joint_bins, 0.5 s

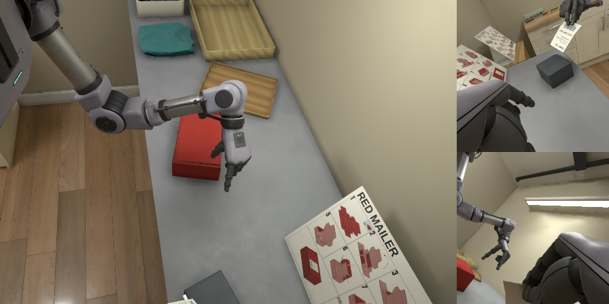R joints -7 43 84 143 -71 -102, 401 -280 188, 33 78 -53, 25 47 85, 0, tips 15 39 124, 21 49 125, 5 52 124, -12 43 56, -28 40 51. L joints 21 -5 94 33 -102 -46, 499 121 172, -18 -10 -98, -47 88 0, 71, tips 15 12 123, 26 -105 125, 5 -44 74, -11 -40 66, -27 -38 60. Torso joints 678. Base. Camera 439 -413 986, 8 59 -80, 99 4 12

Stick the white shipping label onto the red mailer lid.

127 128 129 128 129 128 0 128 128 128 128 128 128 128 127 128 128 128 128 128 128 128 128 129 129 128 128 128 190 128 128 128 128 128 128 128 128 128 128 128 128 128 128 128 128 117 157 127
